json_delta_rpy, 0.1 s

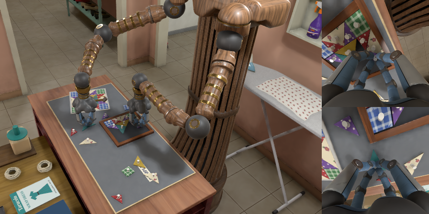R 713 -105 920, 0 0 -100, 87 49 0, 5, tips 0 -12 178, 12 0 178, 0 12 179, -13 0 178. L 457 38 926, 0 0 -100, -95 -30 0, 16, tips 0 18 179, 19 0 179, 0 -18 178, -18 0 178. Base. Camera 1103 1229 2078, -44 -66 -61, -86 51 6

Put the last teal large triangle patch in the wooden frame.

{"right": {"position": {"x": -0.8, "y": 0.5, "z": 9.6}, "rotation": {"roll": 0.0, "pitch": 0.0, "yaw": 0.3}, "grip": 0.00, "thumb": {"thumb_x": 0.0, "thumb_y": -1.9, "thumb_z": 1.1}, "index": {"index_x": 2.0, "index_y": 0.1, "index_z": 1.5}, "middle": {"middle_x": 0.0, "middle_y": 2.7, "middle_z": 1.3}, "ring": {"ring_x": -2.6, "ring_y": 0.1, "ring_z": 1.6}}, "left": {"position": {"x": 0.2, "y": 0.6, "z": 9.8}}}
